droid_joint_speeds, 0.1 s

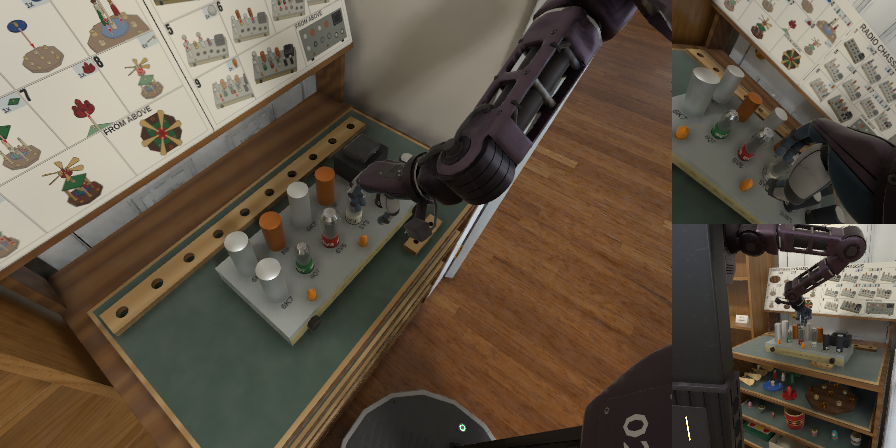R joints 45 89 -101 142 -7 -69 111, 299 -339 175, 9 -4 -99, 92 -39 10, 30, tips 13 18 104, 20 60 105, 6 61 105, -8 34 56, -18 33 50. Torso joints 833. Base. Camera 255 -15 614, 17 -54 -83, -96 -29 -1

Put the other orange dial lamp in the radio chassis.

[-0.06, 0.19, -0.02, 0.20, -0.09, -0.01, 0.02, 0.63, 0.000, 0.000, 0.000, 0.000, 0.000, 0.000, 0.000, 0.000, 0.000, 0.000, 0.000, 0.000, 0.000, 0.000, 0.000, 0.000, 0.000, 0.000, 0.00]
